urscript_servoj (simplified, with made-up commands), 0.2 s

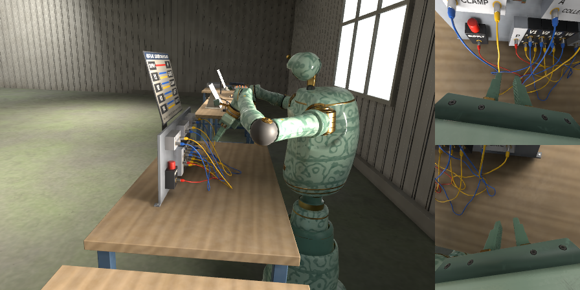R joints 15 83 7 138 116 -100 57, 382 -328 1065, 38 15 -91, 38 -92 0, 25. L joints 92 45 -70 126 108 -114 102, 477 155 1099, 48 -10 -87, -21 -98 0, 25. Torso joints 331. Base. Camera 390 1470 1429, 6 -96 -27, -100 -8 4
right: servoj([0.2565, 1.4421, 0.1177, 2.4158, 2.0164, -1.7445, 0.9911])
right: rq_move(198)
left: servoj([1.6099, 0.7932, -1.2160, 2.1980, 1.8776, -1.9979, 1.7817])
left: rq_move(196)
set_torso([0.331])
set_base([0.000, 0.000, 0.0000])

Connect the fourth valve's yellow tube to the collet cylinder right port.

right: servoj([0.2557, 1.4430, 0.1176, 2.4168, 2.0158, -1.7452, 0.9927])
left: servoj([1.5548, 0.9742, -1.1607, 2.2962, 1.9170, -1.9422, 1.6402])
set_base([0.000, 0.000, 0.0001])
